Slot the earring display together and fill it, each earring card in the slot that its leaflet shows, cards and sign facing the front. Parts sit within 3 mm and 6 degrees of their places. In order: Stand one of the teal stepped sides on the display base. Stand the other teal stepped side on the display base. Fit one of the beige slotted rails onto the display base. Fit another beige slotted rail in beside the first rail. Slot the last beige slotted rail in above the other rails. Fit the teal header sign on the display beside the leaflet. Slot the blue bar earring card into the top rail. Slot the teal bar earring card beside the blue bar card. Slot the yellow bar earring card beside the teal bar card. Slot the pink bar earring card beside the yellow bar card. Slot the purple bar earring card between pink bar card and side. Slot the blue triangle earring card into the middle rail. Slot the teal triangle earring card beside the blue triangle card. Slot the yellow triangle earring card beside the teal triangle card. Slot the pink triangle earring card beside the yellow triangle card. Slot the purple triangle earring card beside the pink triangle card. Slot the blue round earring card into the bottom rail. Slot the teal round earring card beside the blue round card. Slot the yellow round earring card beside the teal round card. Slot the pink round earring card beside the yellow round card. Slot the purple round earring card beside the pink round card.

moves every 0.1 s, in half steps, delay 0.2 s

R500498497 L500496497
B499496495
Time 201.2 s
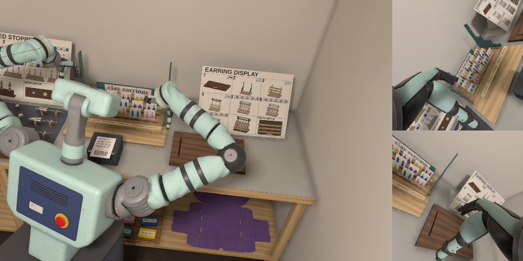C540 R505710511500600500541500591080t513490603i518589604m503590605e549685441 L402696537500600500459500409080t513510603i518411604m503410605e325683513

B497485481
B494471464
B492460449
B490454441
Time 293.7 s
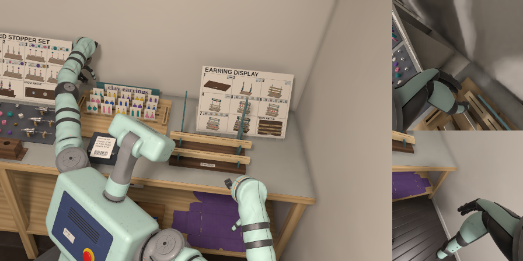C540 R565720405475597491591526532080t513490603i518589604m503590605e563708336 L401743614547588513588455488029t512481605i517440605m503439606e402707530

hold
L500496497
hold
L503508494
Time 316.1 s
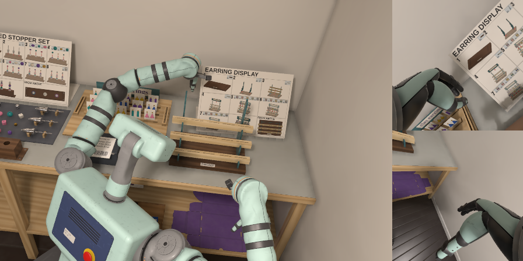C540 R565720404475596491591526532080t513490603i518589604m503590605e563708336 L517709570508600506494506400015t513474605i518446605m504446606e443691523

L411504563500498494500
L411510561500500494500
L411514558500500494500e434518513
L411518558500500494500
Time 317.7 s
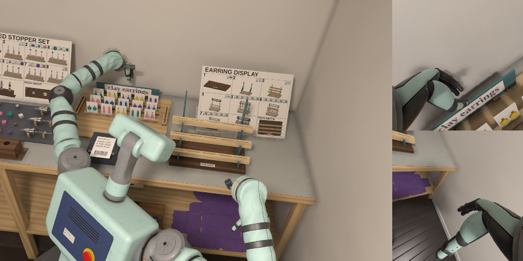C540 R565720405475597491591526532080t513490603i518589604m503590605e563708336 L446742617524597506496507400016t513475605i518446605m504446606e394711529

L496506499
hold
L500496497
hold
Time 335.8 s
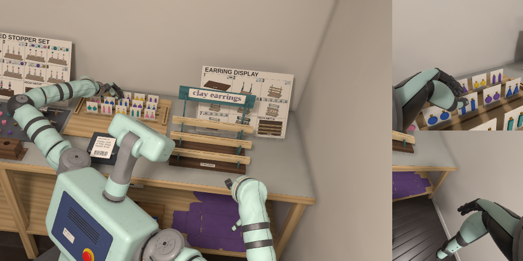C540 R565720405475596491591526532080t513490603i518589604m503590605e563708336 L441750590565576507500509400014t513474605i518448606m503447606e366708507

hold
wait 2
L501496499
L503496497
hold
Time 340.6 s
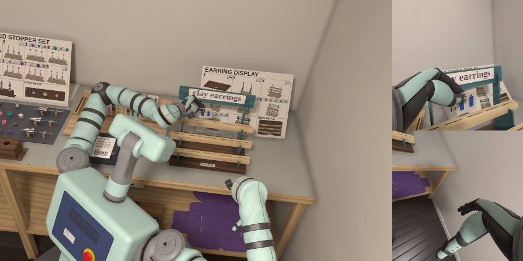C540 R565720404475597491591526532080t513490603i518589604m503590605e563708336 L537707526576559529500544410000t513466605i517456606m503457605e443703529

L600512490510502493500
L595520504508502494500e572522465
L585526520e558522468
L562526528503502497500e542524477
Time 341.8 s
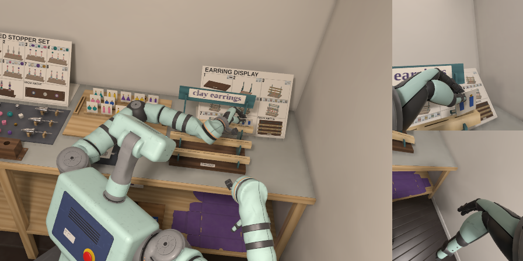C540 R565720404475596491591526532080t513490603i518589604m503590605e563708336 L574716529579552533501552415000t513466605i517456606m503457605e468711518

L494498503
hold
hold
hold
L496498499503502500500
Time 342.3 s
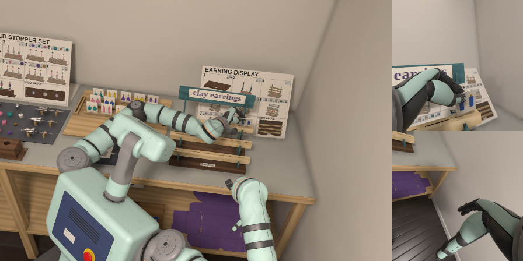C540 R565720404475596491591526532080t513490603i518589604m503590605e563708336 L573716530579552533501552415000t513466605i517456606m503457605e468711518

L494502497506502500500
L494502500506502497500
L496500501504502499500
L496500501
L496502501
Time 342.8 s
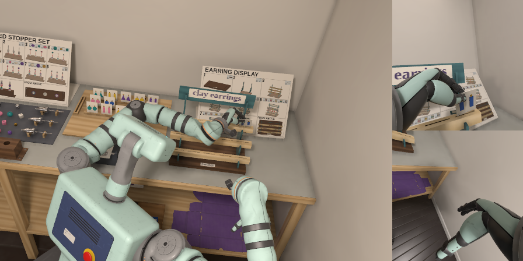C540 R565720404475596491591526532080t513490603i518589604m503590605e563708336 L573717530579551534500556417000t513466605i517456606m503457605e467711519

L497502503
L497500506497500500500
L497496511484500501500t500488496m501503498
L497494520470500501500
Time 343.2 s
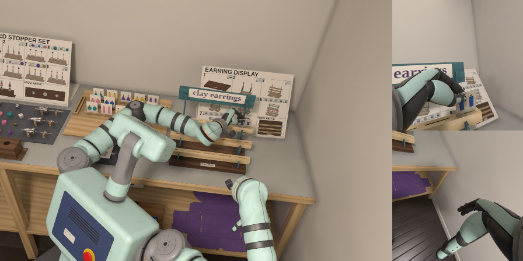C540 R565720404475596491591526532080t513490603i518589604m503590605e563708336 L573718530579551533500556417000t513466605i517456606m503457605e467712519

L497494523465500501500
L496494521465498501500e500490497
L494496517473488499500
L494500514484480499500
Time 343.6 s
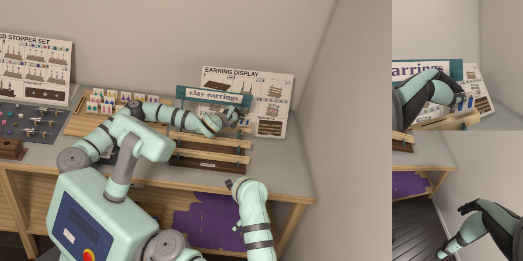C540 R565720404475596491591526532080t513490603i518589604m503590605e563708336 L573717534579558522499536407000t513465605i517456606m503456605e466710520

L500502508493484507500
L506502503497490517500
L511504500500486520500
L511506500499478518500
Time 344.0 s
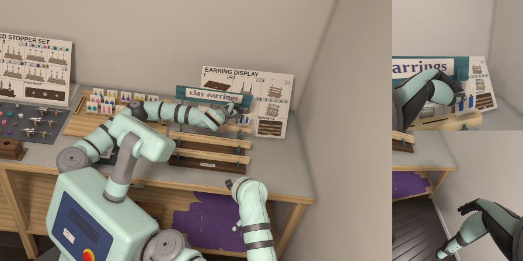C540 R565720404475596491591526532080t513490603i518589604m503590605e563708336 L573717536575562524509526404000t514465605i517455606m503456605e471709516

L507508499493478510500t498490496i499510496
L504510499489482503500
L500512500490488501500
L499510501
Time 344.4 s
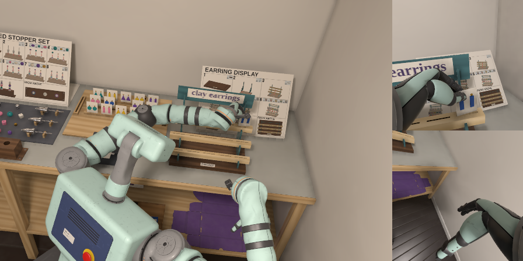C540 R565720404475597491591526532080t513490603i518589604m503590605e563708336 L575718536564571530521522405000t515463604i517455606m503455606e479708507

Lt496492497m500507498
hold
L500506500
L500498500
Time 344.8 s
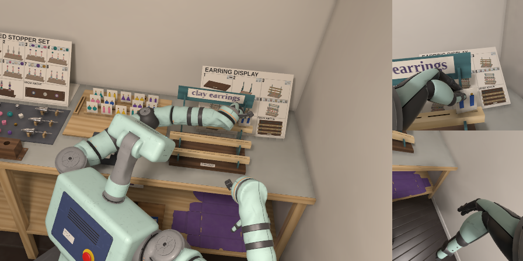C540 R565720404475597491591526532080t513490603i518589604m503590605e563708336 L575718536563571530523520405000t515463604i517455606m503454606e480708506

L499488501500500500500
L497484497504504499500
L493482493510506496500
L490488487517510494500
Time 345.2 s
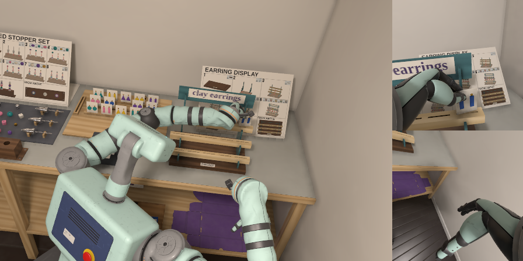C540 R566720404475596491591526532080t513490603i518589604m503590605e563708336 L575717536563572530522520405000t513464604i517455606m503456606e479707506

L490496484523516494500t496491496m501505497
L490500484525518492500e474504531
L489504483528518492500e473504530
L489504483528520492500
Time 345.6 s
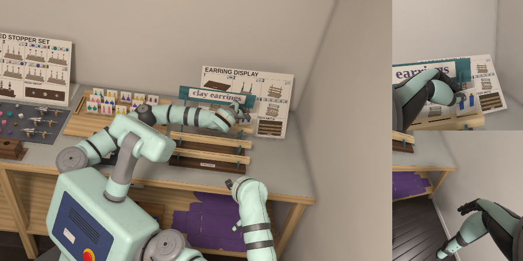C540 R565720404475597491591526532080t513490603i518589604m503590605e563708336 L574715534569564534515533407000t513465604i517455606m503456606e474708512

L490502482525520492500
L490502484520516494500e486520520
L493502490516510496500e491524514
L496500496508506497500e499520507
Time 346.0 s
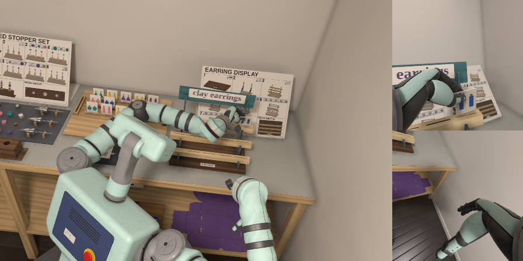C540 R565720404475596491591526532080t513490603i518589604m503590605e563708336 L573716530577553535504551414000t513465604i517456606m503456606e469710518

hold
hold
hold
L497502500501498496500
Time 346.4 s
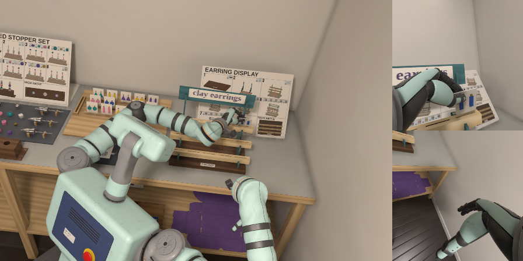C540 R565720404475596491591526532080t513490603i518589604m503590605e563708336 L573716529579550535502556417000t513465604i517456606m503456606e468712519

L497504500503496494500e508524500
L499504501503496494500
L499504501e508526500
L497502500e506524500
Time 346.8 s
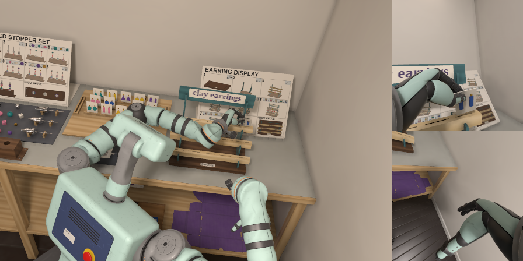C540 R565720404475596491591526532080t513490603i518589604m503590605e563708336 L573718529580547537505557418000t513465604i517456606m503456606e469715519

L496504504e506522500
L496502504e503518500
L497502503e503518500
L497500503
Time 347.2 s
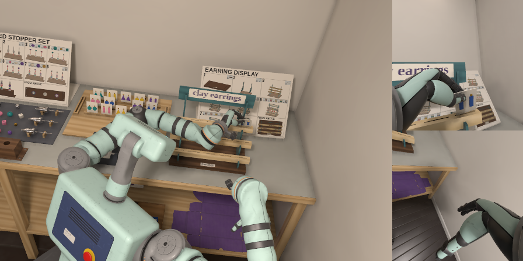C540 R565720404475596491591526532080t513490603i518589604m503590605e563708336 L573719530580546538506557418000t513465604i517456606m503456606e469719519

hold
hold
hold
hold
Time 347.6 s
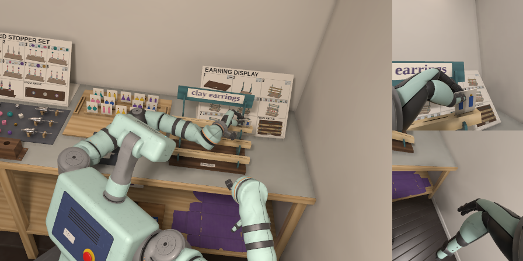C540 R565720404475596491591526532080t513490603i518589604m503590605e563708336 L573719530580546538506557418000t513465604i517456606m503456606e469721520

hold
hold
hold
L497488500
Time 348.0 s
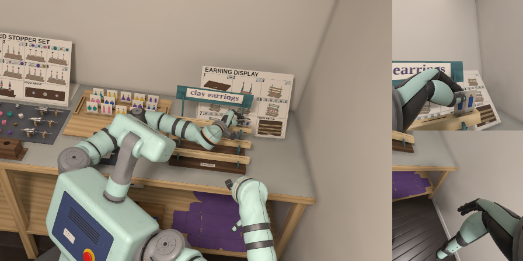C540 R565720404475596491591526532080t513490603i518589604m503590605e563708336 L573719530580546538506557418000t513465604i517456606m503456606e469721520

L497480500
L497486494500500497500
L494496489e504514499
hold
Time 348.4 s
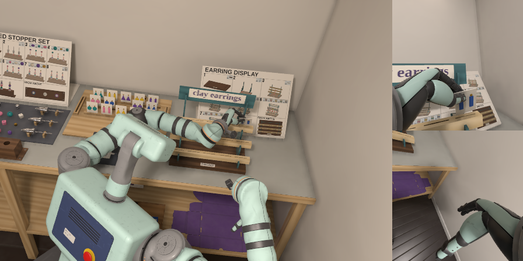C540 R565720404475596491591526532080t513490603i518589604m503590605e563708336 L573717530581545538506557418000t513465604i517456606m503456606e469720519

hold
hold
hold
hold
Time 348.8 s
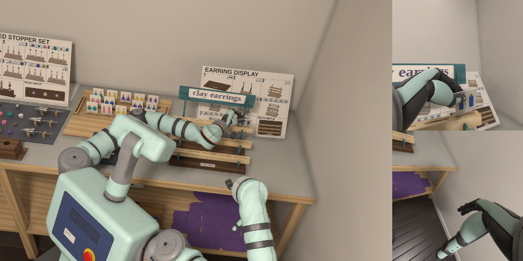C540 R565720404475596491591526532080t513490603i518589604m503590605e563708336 L573717529581545538506557418000t513465604i517456606m503456606e470721519

L497496497
hold
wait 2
L499500501499502499500
L499504504e497518503
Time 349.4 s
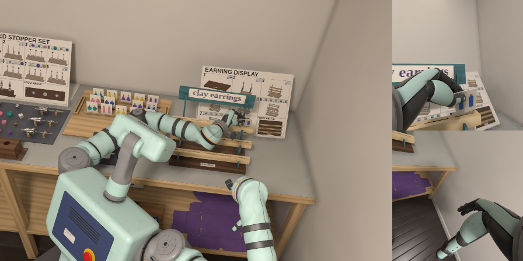C540 R565720404475596491591526532080t513490603i518589604m503590605e563708336 L573717529581545538506557418000t513465604i517456606m503456606e470721519

L497504506e501524501
L496504504e503520500
L497502503
L497502503
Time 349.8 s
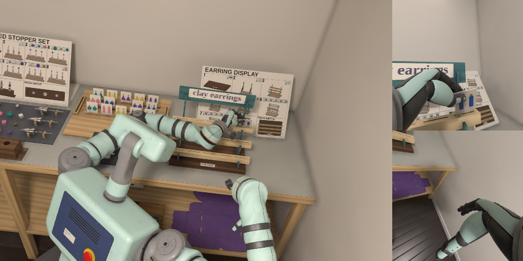C540 R565720404475596491591526532080t513490603i518589604m503590605e563708336 L573718530581545537506556418000t512465604i517456606m503456606e470725520

hold
hold
hold
hold
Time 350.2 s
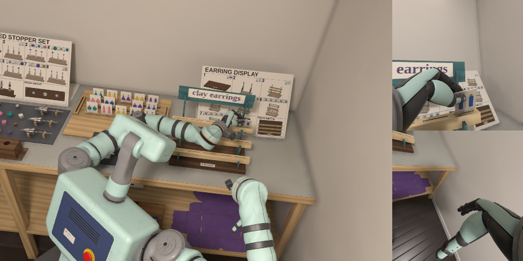C540 R565720404475597491591526532080t513490603i518589604m503590605e563708336 L573719530581545537506557418000t513465604i517456606m503456606e470725520

hold
hold
hold
hold
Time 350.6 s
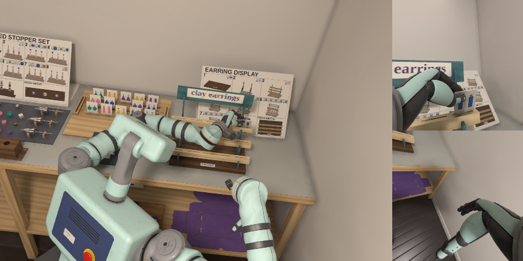C540 R565720404475596491591526532080t513490603i518589604m503590605e563708336 L573719530581545537506557418000t513465604i517456606m503456606e470725520

L497488503
L496480501
L496486496500502497500
L496494490
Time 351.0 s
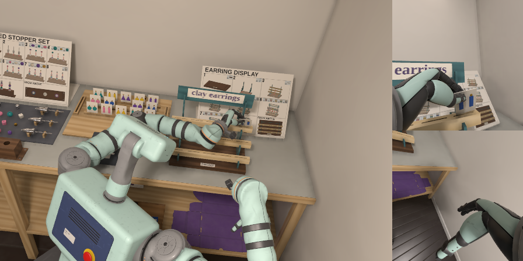C540 R566720404475596491591526532080t513490603i518589604m503590605e563708336 L573717530581545537506556418000t512465604i517456606m503456606e470725520

L497498492499500499500
L496498496499500499500
hold
hold
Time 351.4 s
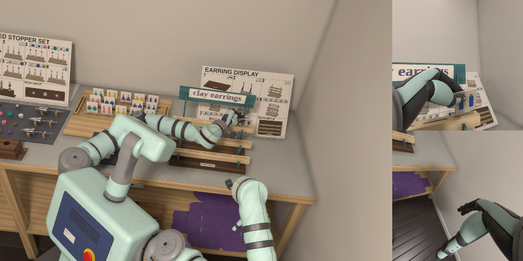C540 R565720404475596491591526532080t513490603i518589604m503590605e563708336 L573717529582544536506556417000t512465604i517456606m503456606e470725520

hold
L499500501499498501500
L499504504500496503500
L497504503
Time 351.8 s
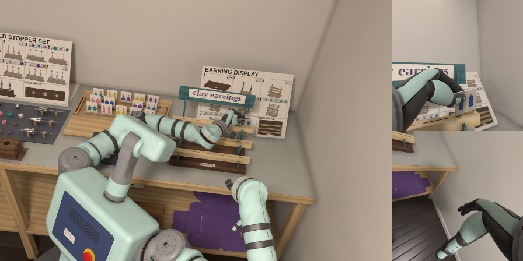C540 R565720404475596491591526532080t513490603i518589604m503590605e563708336 L573717529582545536506556417000t512465604i517456606m503456606e470725520

L497502503
L497502503
L497502503
hold
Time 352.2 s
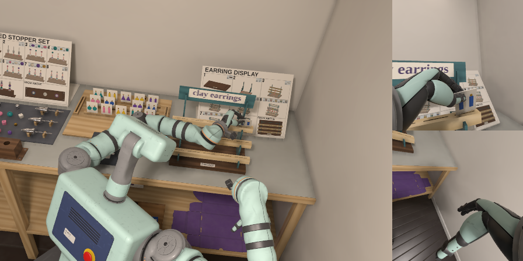C540 R565720404475596491591526532080t513490603i518589604m503590605e563708336 L573719530581545537507556417000t512465604i517456606m503456606e470726519

hold
hold
L496494504492500500500
L497492508483500500500
L497492508483500500500
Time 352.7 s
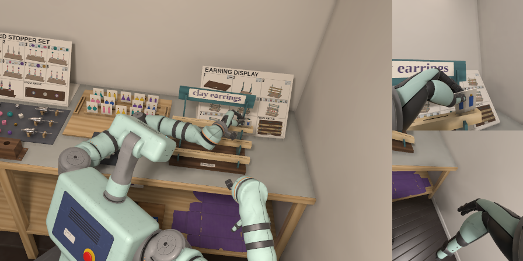C540 R565720404475596491591526532080t513490603i518589604m503590605e563708336 L573719530581546537507555417000t512465604i517456606m503456606e470726520

L497494506486502500500
L496494504489500500500
L496496504490500501500
L496494510482500501500e501490499
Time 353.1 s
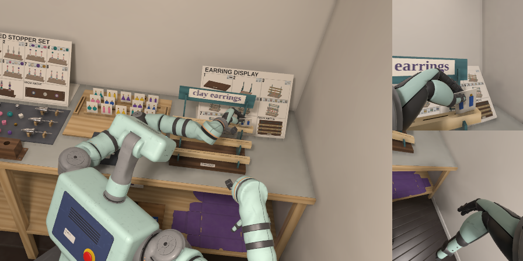C540 R565720404475596491591526532080t513490603i518589604m503590605e563708336 L573718532581550531506545411000t512465604i517456606m503456606e470725520

L494492514470496501500t498491497i501508497m500506497e506488494
L493496516475488500500e513494487
L496498513483480500500e521496479
L499498507491484508500
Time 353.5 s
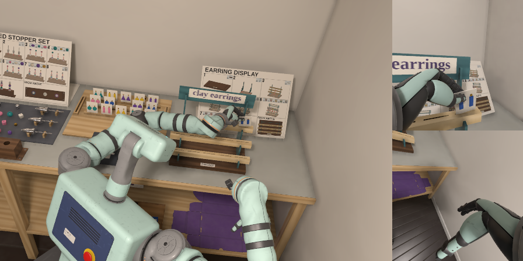C540 R565720404475596491591526532080t513490603i518589604m503590605e563708336 L573718534580555524508530405000t512466604i518456606m503456606e471723519

L504498501499490516500
L508498500500484517500
L510500499497478517500
L504502499491484511500
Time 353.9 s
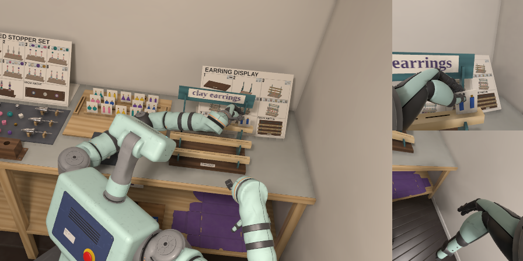C540 R565720404475596491591526532080t513490603i518589604m503590605e563708336 L574719536572562530517525405000t512466605i519456606m502456606e477721512

L500502500489492503500
L497500500492496500500i498506497
hold
hold
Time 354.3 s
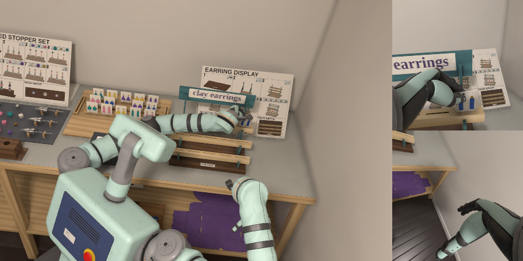C540 R565720404475596491591526532080t513490603i518589604m503590605e563708336 L575720536565569532525521405000t512466605i519457605m502455606e482719506

L497498500
Lt500493497i500505498m501505497
L496498499501500499500t500498499i500502499m500502499
L496498499503498500500t500501500i500499500m500499500
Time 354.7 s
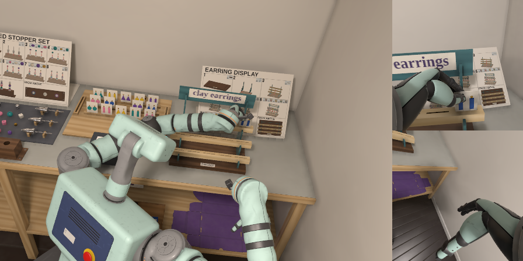C540 R565720404475596491591526532080t513490603i518589604m503590605e563708336 L575720536565569532525520405000t512465604i517456605m502455606e482719506

L496498499506494500500t500502500i500499500m500499500
L497498497508492500500t500502500i500498500m500498500
L497498494508490500500t499503500i500498500m500498500
L497498494508490500500t500506500i500495500m500494499
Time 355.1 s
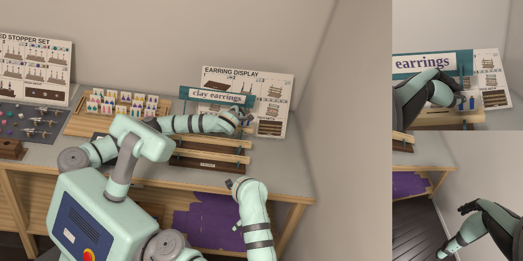C540 R565720404475596491591526532080t513490603i518589604m503590605e563708336 L575720536563568538529525408001t512468604i517454605m502453606e483719505

L497498497506494500500t500507500i500494500m501494499
L496498499503498500500t501505500m501496499
Lt501502500
hold
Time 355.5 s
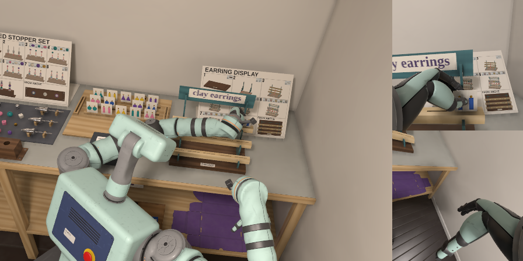C540 R566720404475596491591526532080t513490603i518589604m503590605e563708336 L576720536561566543533528410013t512474604i517448605m503447605e485719503

hold
hold
L496488499499510501500
L493480499499520504500
L492474497499528507500
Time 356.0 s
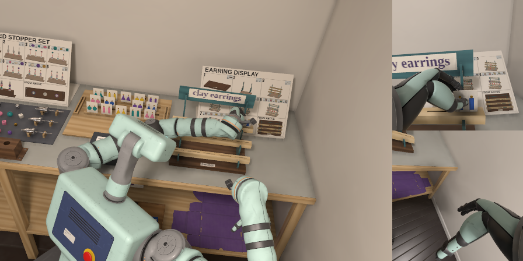C540 R566720404475596491591526532080t513490603i518589604m503590605e563708336 L576720536562567541530528409014t513474604i517447605m503447605e484719504

L493468499497532508500
L493468499497532508500e473480527
L493470499499526507500
L494466500499514504500
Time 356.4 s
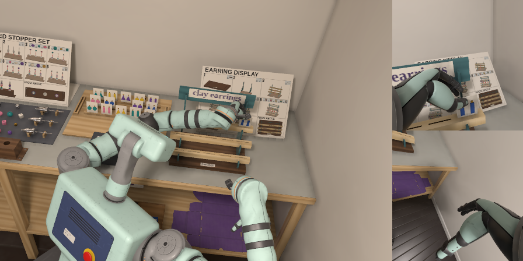C540 R565720404475596491591526532080t513490603i518589604m503590605e563708336 L575714535565571526507528404014t513474604i517447605m503447605e478716510

L496466499
L497492497
L496520499
L496520501
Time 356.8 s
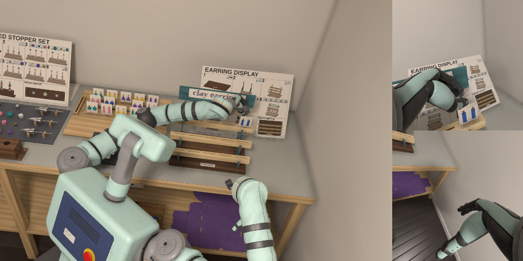C540 R565720404475596491591526532080t513490603i518589604m503590605e563708336 L575710535565573521500527404014t513474604i517447605m503447605e477713511

hold
hold
hold
hold
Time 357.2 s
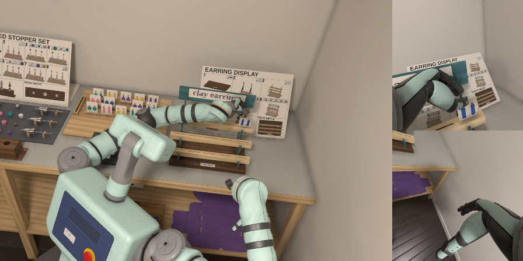C540 R565720404475596491591526532080t513490603i518589604m503590605e563708336 L575713535565573521501527404014t513474604i517447605m503447605e477715512

L496496499
R496488499e496486499 L496488499
R494478497501500499500e487470490 L494474497501502499500e504496487
R493466496e483452486 L492462494e503490480
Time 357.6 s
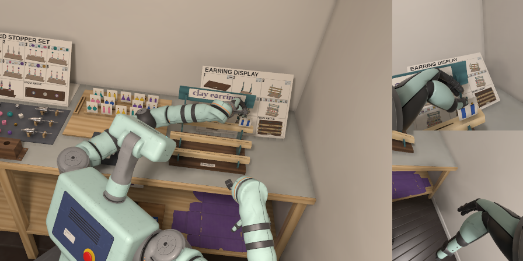C540 R565720404475596491591526532080t513490603i518589604m503590605e562707335 L575712535565573521501527404014t513474604i517447605m503447605e477714511

R493458496e480440486 L490458496e501476473
R496452496e482432487 L494450497e503464466
R499446499501500499500e487432493 L496446499e503456463
R499446501e493436496 L496446499501498499500e501452465
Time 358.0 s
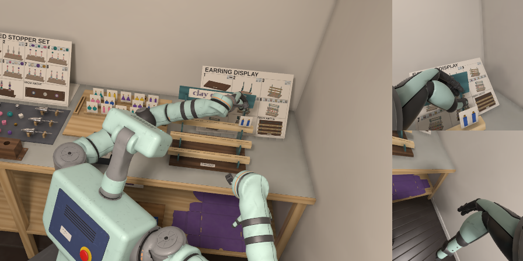C540 R565709403476597492591526532080t513490603i518589604m503590605e558695332 L574700534566572521500528404014t513474604i517447605m503447605e477709506

R496452501e494442497 L496454501e499454467
R497456500e496446496 L497460500e500456469
R497460500e496450496 L497462500e499456470
R497462500e499454499 L496462499e499456470
